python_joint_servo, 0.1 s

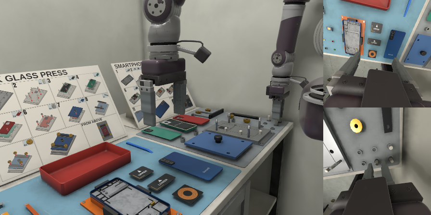R joints 19 4 58 110 0 7 -20, 289 -269 45, 1 0 -100, 1 -100 0, 26. L joints 21 22 2 124 1 32 -21, 371 308 175, 1 0 -100, 2 -100 0, 94. Torso joints 803. Base. Camera 38 686 322, 65 -72 -25, -75 -66 -4
right.servo_j([0.340, 0.077, 1.019, 1.912, -0.005, 0.123, -0.347])
right.gripper.move(0.026)
left.servo_j([0.370, 0.384, 0.040, 2.157, 0.010, 0.552, -0.362])
left.gripper.move(0.094)
torso.move(0.803)
base.move(0.000, 0.000, 0.000)

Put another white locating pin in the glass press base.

right.servo_j([0.335, 0.116, 1.040, 1.882, -0.006, 0.093, -0.342])
